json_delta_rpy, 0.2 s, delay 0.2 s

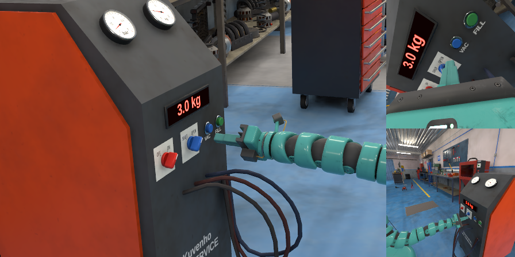R 722 -363 703, 98 -18 0, -13 -69 -71, 0. Camera 218 1106 1272, 34 -88 -33, -94 -34 -7

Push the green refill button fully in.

{"arm": {"position": {"x": 0.1, "y": -35.4, "z": 2.1}}}
